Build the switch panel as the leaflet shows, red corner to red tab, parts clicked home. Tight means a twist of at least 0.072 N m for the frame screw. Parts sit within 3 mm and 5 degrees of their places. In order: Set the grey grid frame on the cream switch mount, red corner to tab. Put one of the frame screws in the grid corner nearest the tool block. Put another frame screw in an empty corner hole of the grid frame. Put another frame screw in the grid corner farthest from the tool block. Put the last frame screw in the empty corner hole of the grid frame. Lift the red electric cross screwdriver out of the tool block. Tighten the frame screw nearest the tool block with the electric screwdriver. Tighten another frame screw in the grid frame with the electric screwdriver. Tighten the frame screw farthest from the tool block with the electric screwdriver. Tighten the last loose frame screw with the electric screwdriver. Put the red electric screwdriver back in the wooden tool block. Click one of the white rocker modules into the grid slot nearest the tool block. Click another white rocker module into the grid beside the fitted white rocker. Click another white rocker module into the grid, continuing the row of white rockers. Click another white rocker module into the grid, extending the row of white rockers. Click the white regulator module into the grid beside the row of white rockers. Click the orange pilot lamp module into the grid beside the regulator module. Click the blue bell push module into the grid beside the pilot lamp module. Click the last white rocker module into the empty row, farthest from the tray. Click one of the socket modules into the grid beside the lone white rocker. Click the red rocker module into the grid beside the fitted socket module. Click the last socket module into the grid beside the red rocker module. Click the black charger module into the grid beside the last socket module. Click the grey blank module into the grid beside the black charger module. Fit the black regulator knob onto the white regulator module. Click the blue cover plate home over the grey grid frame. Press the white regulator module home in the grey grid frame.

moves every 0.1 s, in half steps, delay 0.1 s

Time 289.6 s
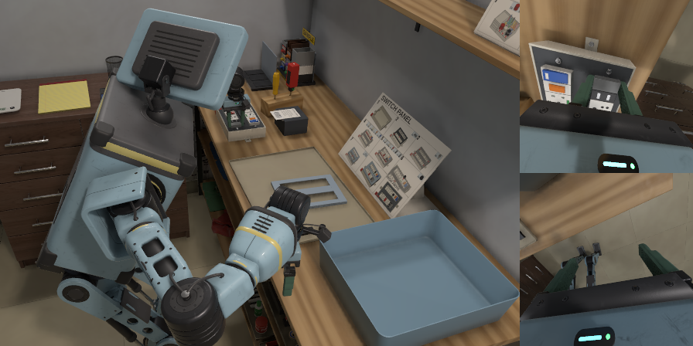C535 R522709439499600501514501401110e479664376 L483741670501600501405501470044e409670656

L497494499
hold
hold
L497496499
hold
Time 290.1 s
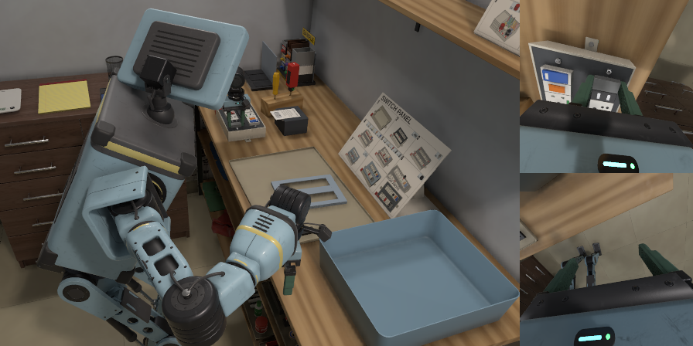C535 R522709440499600501514501401110e479664376 L483741670500600500405500470044e409670656

hold
L497498499501500502510
L497498499501500502507
hold
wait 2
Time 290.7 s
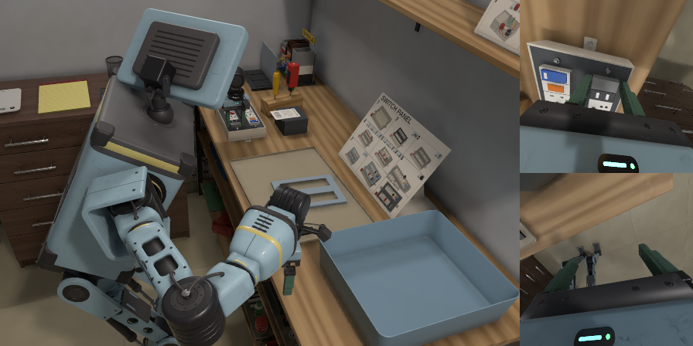C535 R522709439499600501514501401110e479664376 L482740670499600500405499470051e409670656

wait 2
L500488500
L502474499
L504460494499502498500
L510450483500504500489
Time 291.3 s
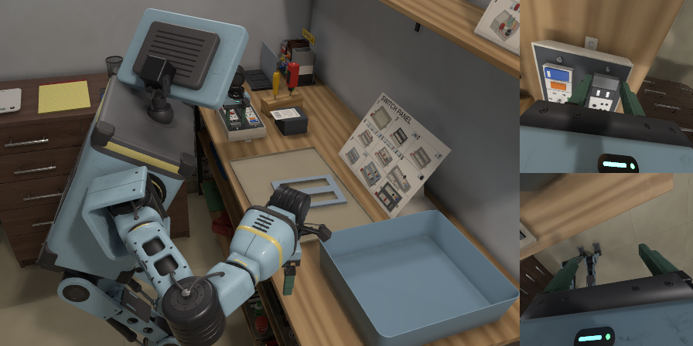C535 R522709439499600501514501401110e479664376 L483737670500600500405500470051e408670656

L525454458500514500500
L541466431500526500500
L551480409498538501500
L559490397498546501500
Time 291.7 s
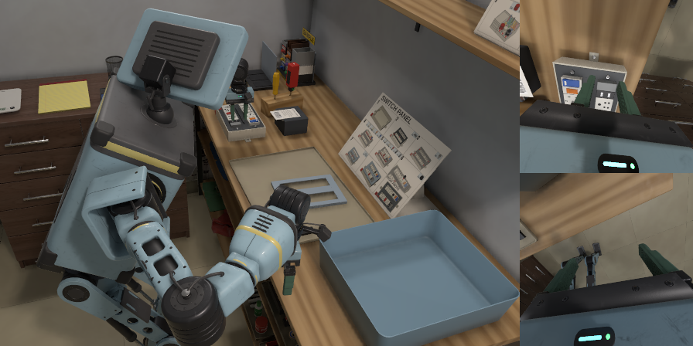C535 R522709439499600501514501401110e479664376 L488728661500600500402500481040e411670656

L561498392500550500500
L563502391500550500500
L563502391500550500500e589522493
L563502391500550500500
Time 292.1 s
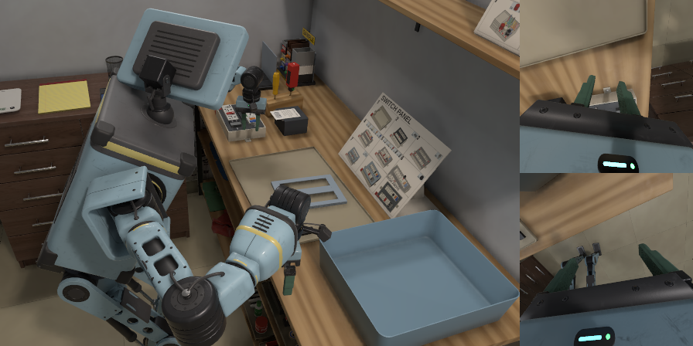C535 R522709439499600500514501401110e479664376 L500727637500600500402500518040e426676656

L561502392498550501500
L561504392498550501500
L561504392499550498500
L561502392499550498500
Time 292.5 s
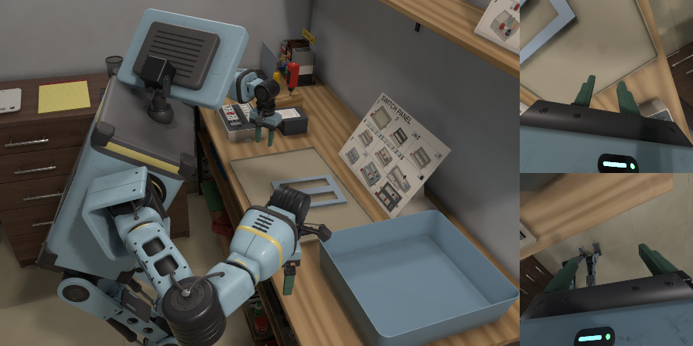C535 R522709439499600500514501401110e479665376 L514727613499600500416499554040e448681651

L561502392500550500500e600512444
L561502392500550500500e597506437
L561504392500552500500e592506430
L560504390500552500500e586506424
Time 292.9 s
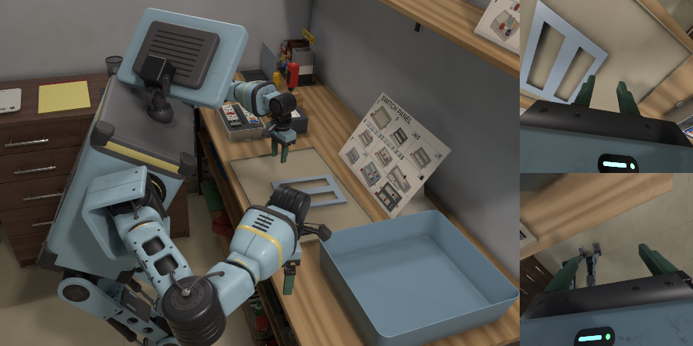C535 R522709439500600501514501401110e479664376 L527728589500600500442499582040e470684639

L561502392499550498500e580500418
L561502392499550498500
L559502392499550498500
L559504392498550501500
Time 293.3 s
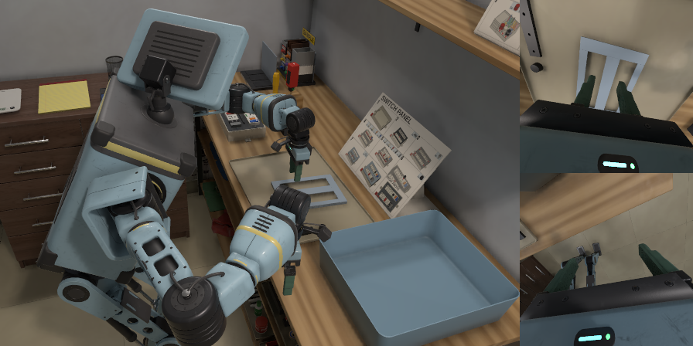C535 R522709439499600500514501401110e479664376 L540728565500600500478499598040e488685620

L561506392500550500500
L560510394499548498500
L554520401499544498500
L547530415499536498500
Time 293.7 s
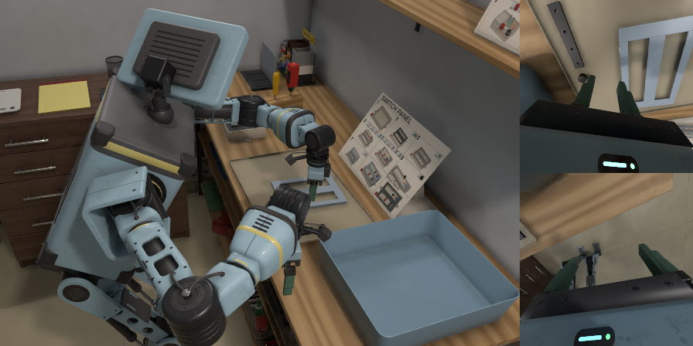C535 R522709439499600500514501401110e479664376 L553730540499600500517500599040e500683595

L534542443499520498500
L518550472499508498500
L509546491
L504532498
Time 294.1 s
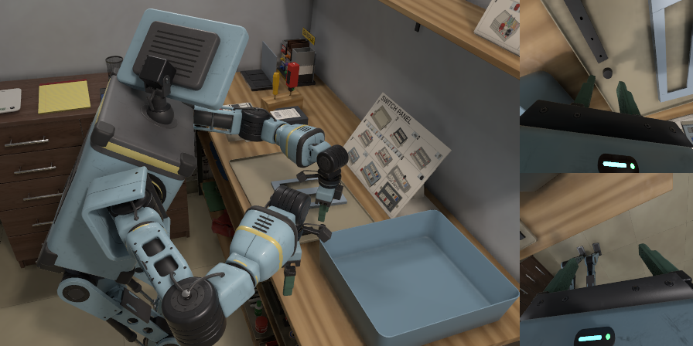C535 R522709439499600501514501401110e479664376 L560738527499600500534500594040e502685577

L500516500
hold
hold
hold
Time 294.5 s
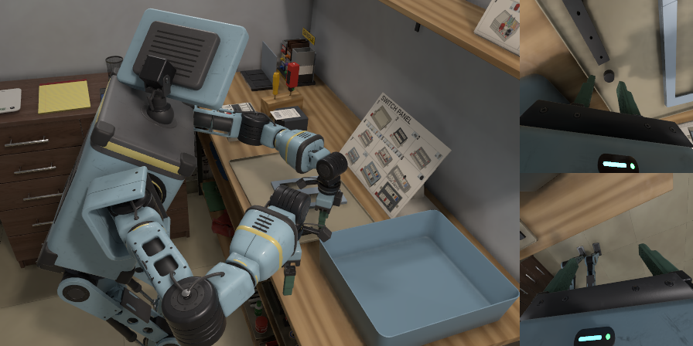C535 R522709439499600501514501401110e479664376 L560743526500600500534500594040e502688576

hold
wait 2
L502516505
L502530510
L501534508e498510501
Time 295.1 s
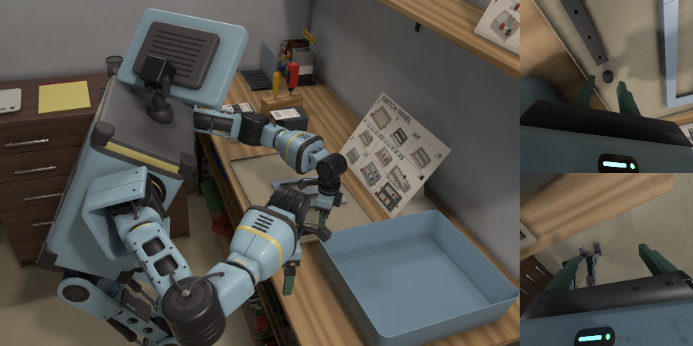C535 R522709439499600501514501401110e479664376 L561745527500600500534500594040e502688576

L501530502
L500522500
L500514500
hold
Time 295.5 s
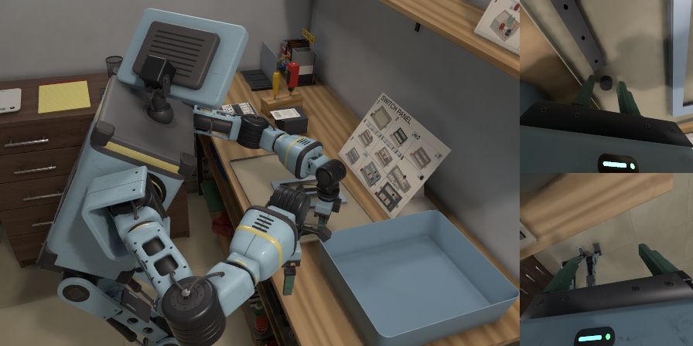C535 R522709439499600501514501401110e479664376 L561751528500600500534500594040e501691576

hold
L500500500500500500460
hold
hold
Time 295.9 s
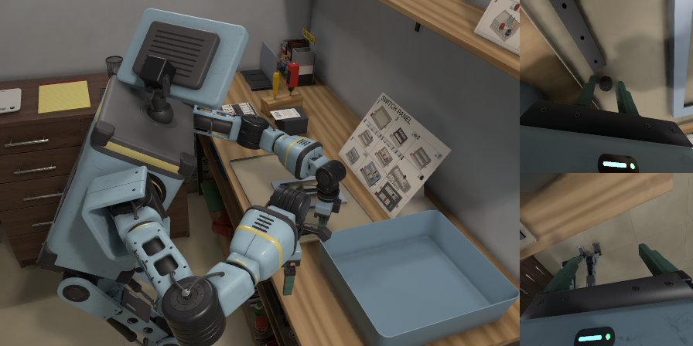C535 R522709439499600501514501401110e479664376 L561751528500600500534500594029e501691576

hold
hold
hold
L500488500
L500472500
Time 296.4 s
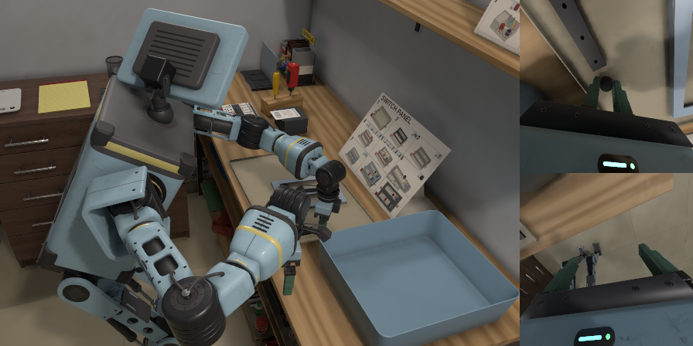C535 R522709439499600501514501401110e479664376 L561751528500600500534500594022e501691576

L500448500
L499432503
L498430521500496500500
L494442544500492500500
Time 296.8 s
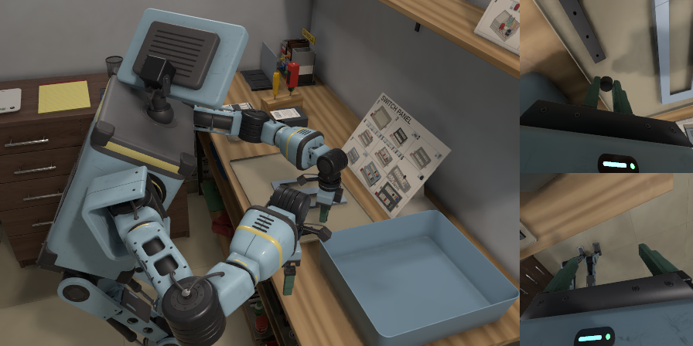C535 R522709439499600501514501401110e479664376 L561739529500600500534500594022e502686578

L487456578500482500500e491480578
L482470607501472502500e480488597
L481480623501466502500e470496603
L478488626500462500500e463500602
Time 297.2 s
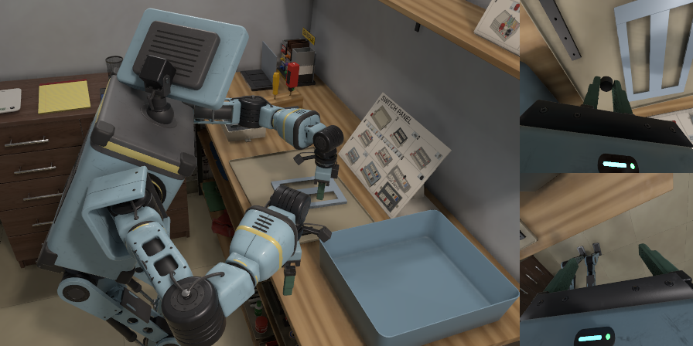C535 R522709439499600501514501401110e479664376 L558730548500600500518500598022e500682594

L474492628500462500500e456502598
L473492626499462503500e451500590
L469494626499462503500e447502583
L466492625500464500500e443500578
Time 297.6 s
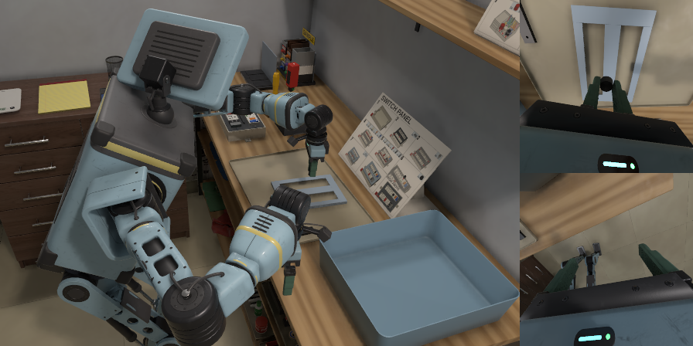C535 R522709439499600501514501401110e479665376 L553728576500600500489500599022e491682616

L464492624502464499500e439496574
L461490623500462500500e436492568
L457492620501462502500e434490563
L453492620501464502500
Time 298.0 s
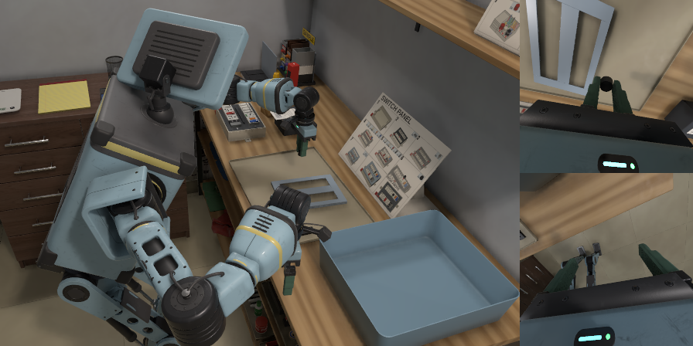C535 R522709439499600501514501401110e479664376 L545726603500600500461500592022e477682633

L450490619500464500500
L448490618500462500500
L445492617501462502500
L442492616501464502500
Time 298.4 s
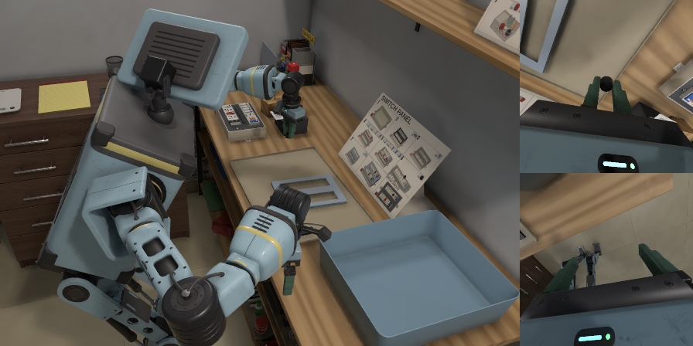C535 R522709439499600501514501401110e479665376 L534724630500600500436500577022e461680645

L442492614500464500500
L436492612502462499500e433484526
L434492611502462499500e433484521
L431492610500464500500e438484517
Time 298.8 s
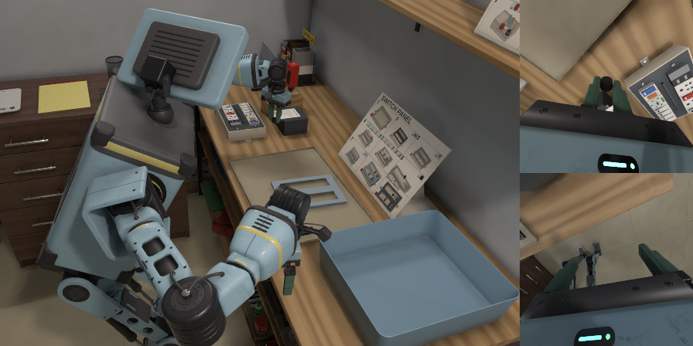C535 R522708439500600501514501401110e479664376 L521722655500600500417500556022e446678652

L429494606501464502500
L430494604501464502500
L432504597500468500500
L439518584502474499500
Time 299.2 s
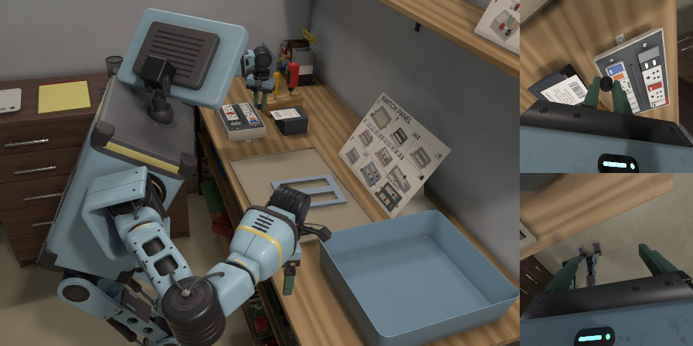C535 R522709439499600501514501401110e479664376 L505721678500600499405500531022e434675655

L458538558503484501500
L479550531
L492546512500498500500
L497532503
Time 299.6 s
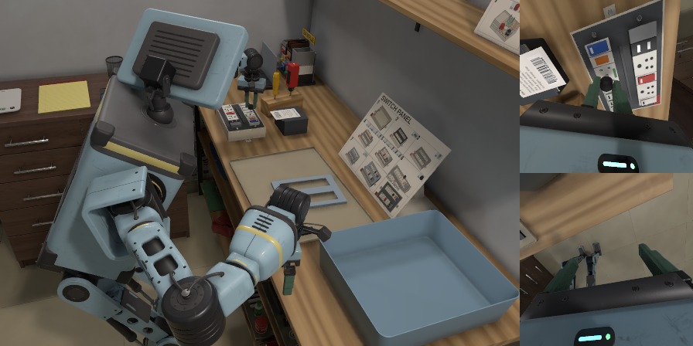C535 R522709439499600501514501401110e479664376 L498730690499600500402499521022e429676656

L498516501
hold
hold
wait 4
L502506499
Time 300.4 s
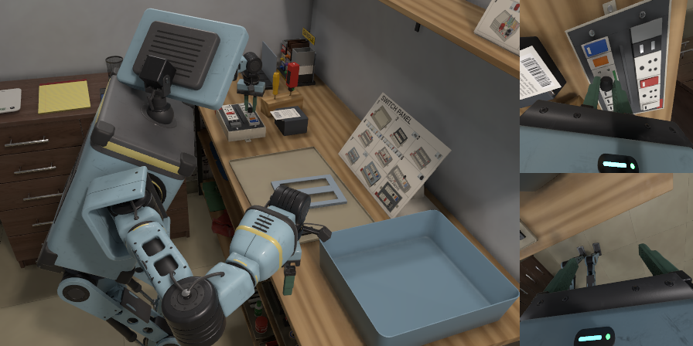C535 R522709439499600501514501401110e479664376 L498733690500600500402500521022e429677656

L502510499
hold
hold
hold
L497504499
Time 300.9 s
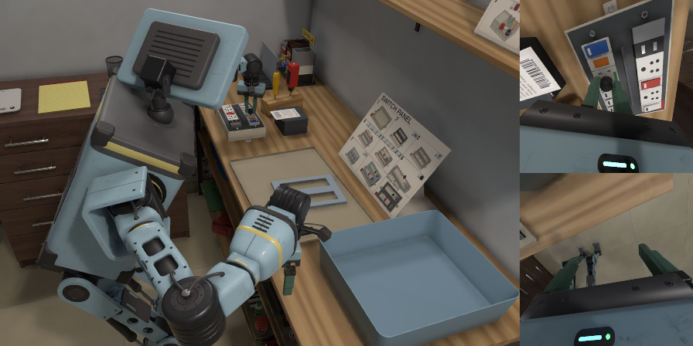C535 R522709439499600501514501401110e479664376 L498734690500600500402500521022e429677656

L497506499
L498508501
L500510500
L500512500
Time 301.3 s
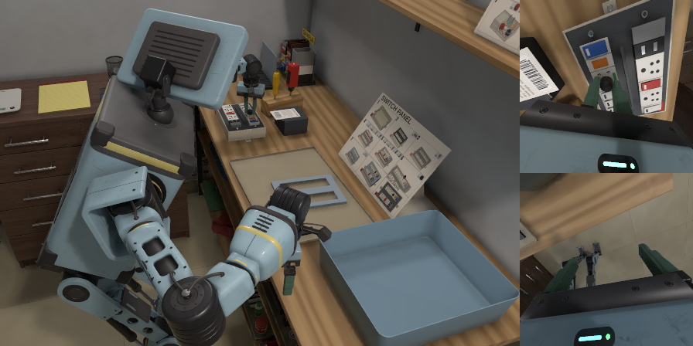C535 R522709439499600501514501401110e479664376 L498735690500600500402500521022e429677656

L500510500
L500504500
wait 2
L500514500
L500522500
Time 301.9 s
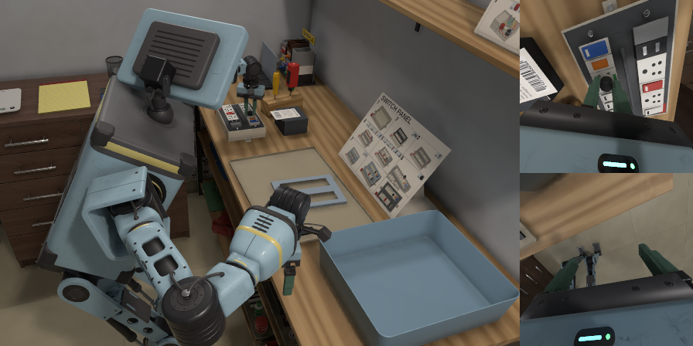C535 R522709439499600501514501401110e479664376 L498736690500600500402500521022e429678656

L500524500
L498520501
L498508501
L498498501
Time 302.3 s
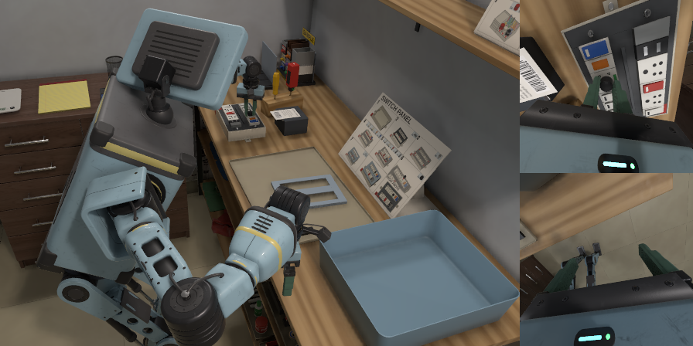C535 R522709439499600501514501401110e479664376 L498737690501600500402501521022e429678656

L500496500
L500494500
L500496500
L500498500
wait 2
L498498501500500500510
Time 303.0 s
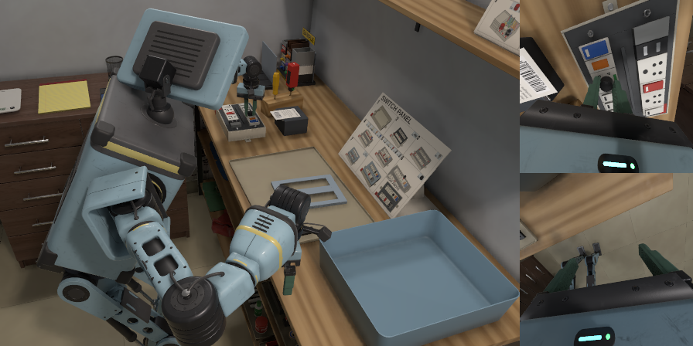C535 R522709439499600501514501401110e479664376 L498737690500600500402500521022e429678656

L498498501500500500506
hold
hold
hold
hold
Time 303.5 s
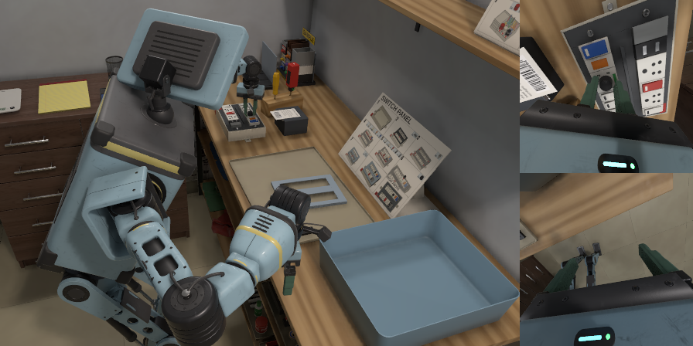C535 R522709439499600501514501401110e479664376 L497736690500600500402500521028e428678656

L500488500
L501476497
L505462487500502500500
L512452473500506500520
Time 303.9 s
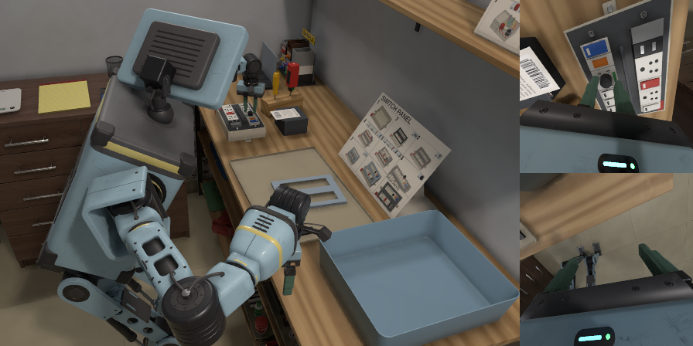C535 R522709439499600501514501401110e479664376 L498733689500600500402500521028e428677656

L523458444500514500500
L536470414500522500500
L545484394500528500500e515494500
L548494387500532500500
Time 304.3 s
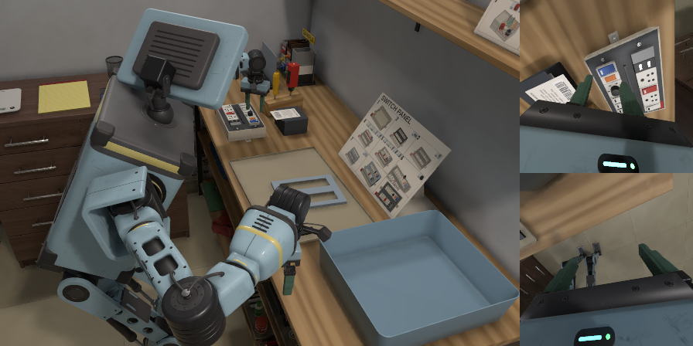C535 R522709439499600501514501401110e479664376 L503725674500600500406500534048e428676656

L546500383500532500500
L546504383498532501500
L548504382498532501500
L548504382498532501500
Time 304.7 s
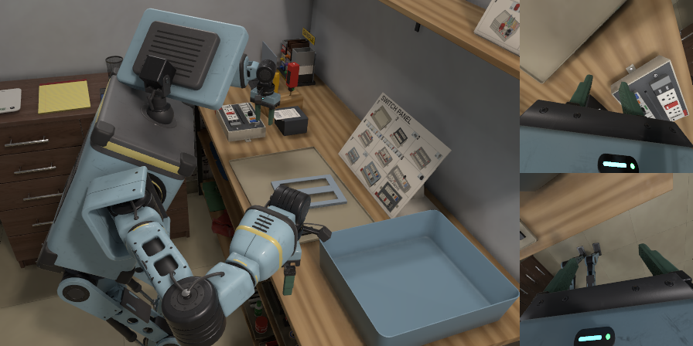C535 R522709439499600501514501401110e479664376 L513725649500600500417500556048e435677655

L546504383500534500500
L546502383500534500500e573508476
L548502382498532501500
L548502382497532499500
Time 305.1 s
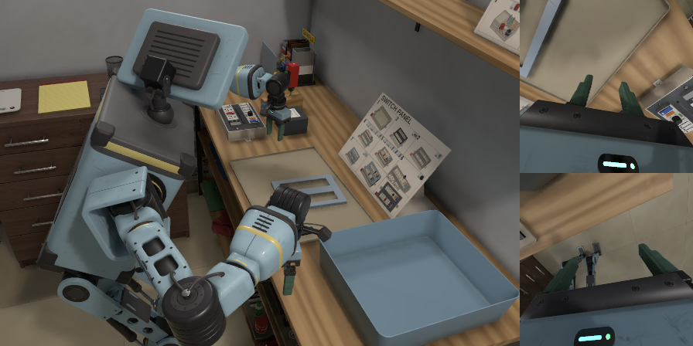C535 R522709439499600500514501401110e479665376 L523725622500600501434499575048e450680651

L546504383499532498500
L546504383500532500500
L549506384500532500500e583506441
L547510385500532500500e577502437
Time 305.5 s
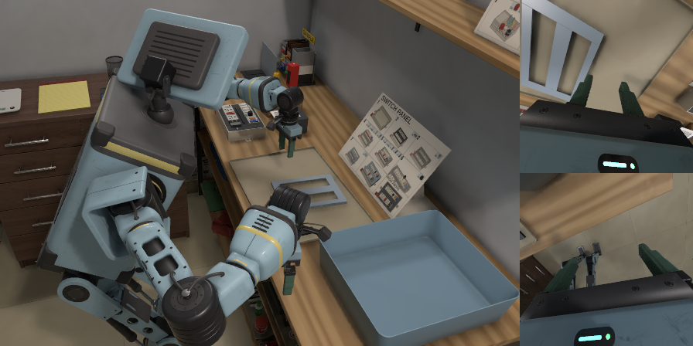C535 R522709439499600500514501401110e479665376 L533726596500600501454499589048e468683641

L543518391500530500500
L537530407498526501500
L524544437497516499500
L511550466499506498500
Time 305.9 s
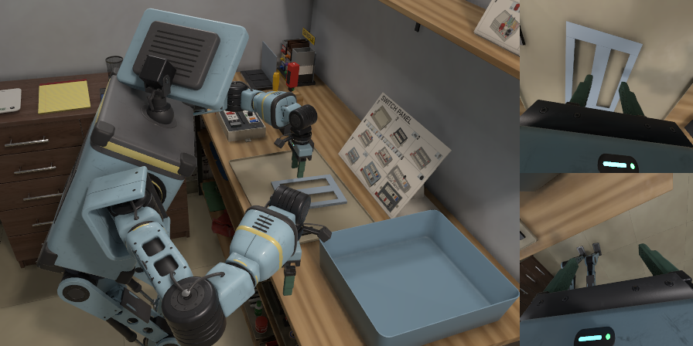C535 R522709439499600501514501401110e479664376 L542731574499600500474500597048e484684625

L506544489
L501530497
L500516500
hold
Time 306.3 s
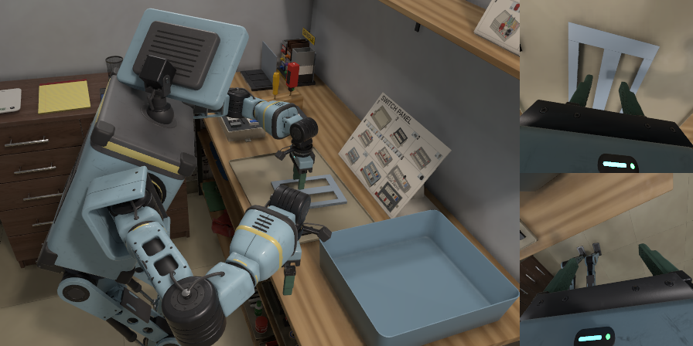C535 R522709439499600501514501401110e479664376 L543740571500600500475500597048e485689622

hold
hold
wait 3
L502524504
L502546505
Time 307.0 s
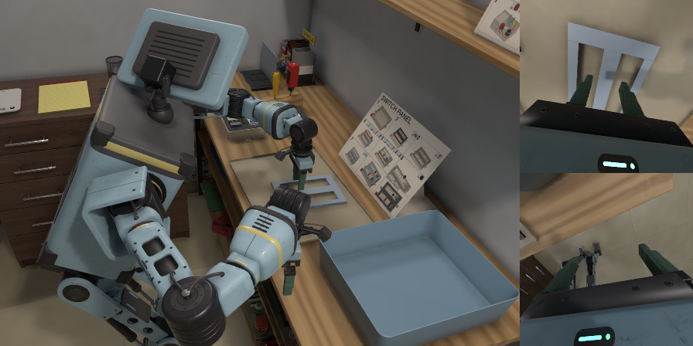C535 R522709439499600501514501401110e479664376 L543740571500600500475500597048e485689622

L502548504
L501534502
L500520500
L500512500
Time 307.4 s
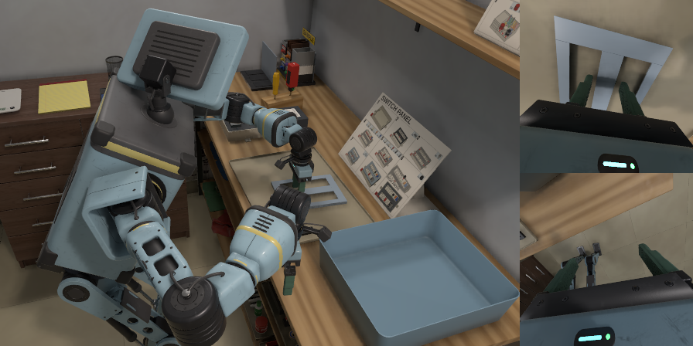C535 R522709439499600501514501401110e479664376 L543750572500600500475500597048e484694622

hold
hold
L500500500500500500460
L500500500500500500460
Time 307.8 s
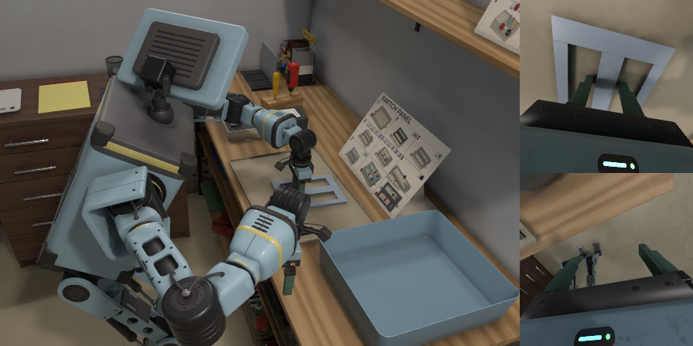C535 R522709439499600501514501401110e479664376 L543751572500600500475500597048e484694621

L500500500500500500460
L500500500500500500490
L500500500500500500490
L500500500500500500490
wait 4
L500488500
L500472500
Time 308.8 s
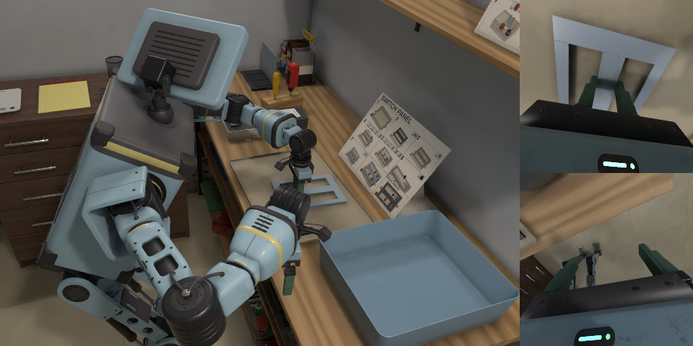C535 R522709439499600501514501401110e479664376 L543751572500600500475500597033e484694621

L498448505500498500500
L492428517500492500500e496462520
L478420545500478500500e480458538
L465424573500464500500e457464556
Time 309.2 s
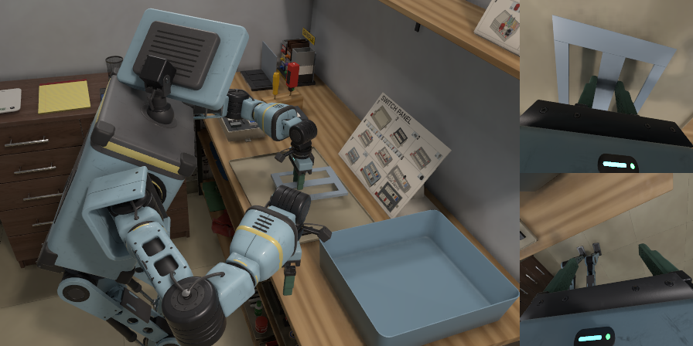C535 R522709439499600501514501401110e479664376 L542740574500600500472500596033e484689624

L454438593500456500500e438470567
L448452604501454502500
L446462610498454501500
L443470613500454500500
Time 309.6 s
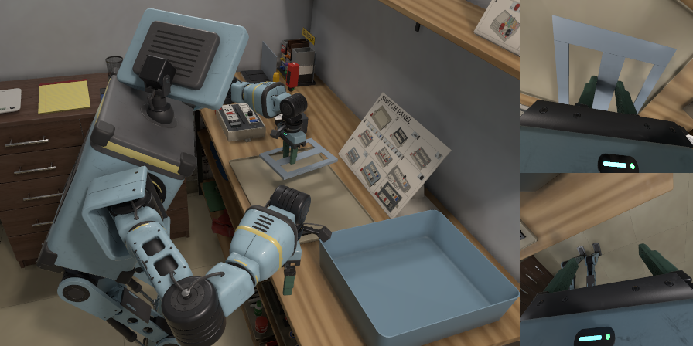C535 R522709439499600501514501401110e479664376 L533726593500600500445500583033e472683638

L442476616501454502500
L443480613501454502500
L443484613500452500500
L443484613500454500500
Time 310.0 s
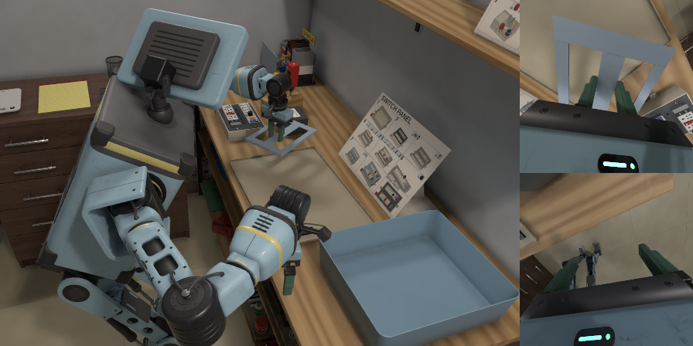C535 R522709439499600501514501401110e479664376 L521721618500600500419500558033e452679650

L442482616501454502500
L443482613503454501500
L443486613502454499500
L442490616500452500500
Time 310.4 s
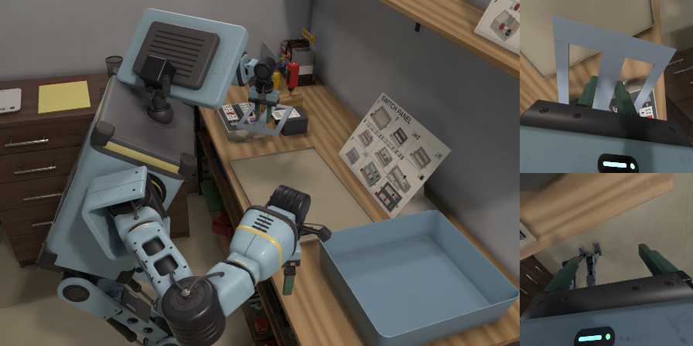C535 R522709439499600501514501401110e479664376 L509717643500600500403500526033e434676655

L442496614500454500500
L444506610503456501500
L449524602503458501500
L456542588500462500500
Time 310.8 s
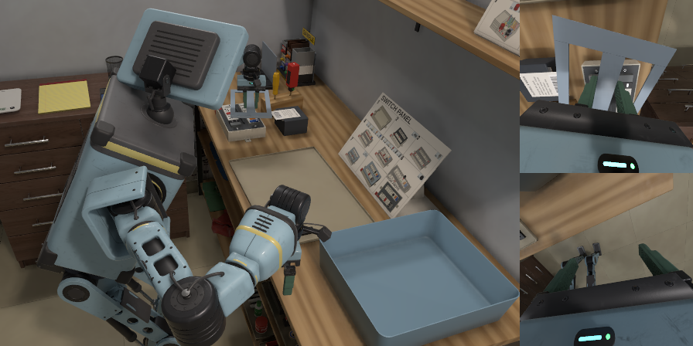C535 R522709439499600501514501401110e479664376 L496716669500600500400500491033e422673657

L469558558500474500500
L483566532503488501500
L496554511503496501500
L501534502
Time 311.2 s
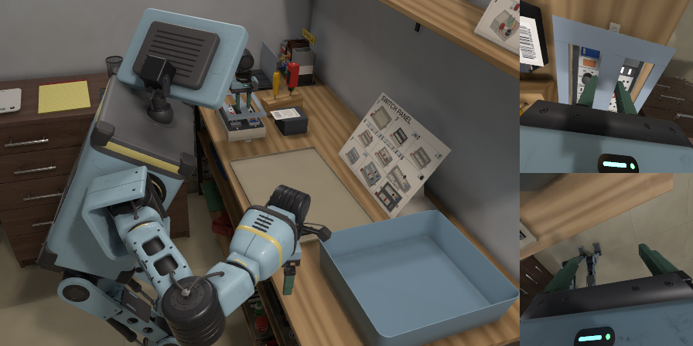C535 R522709440499600501514501401110e479664376 L490728682500600500404499471033e418673657

L499516498
hold
hold
hold
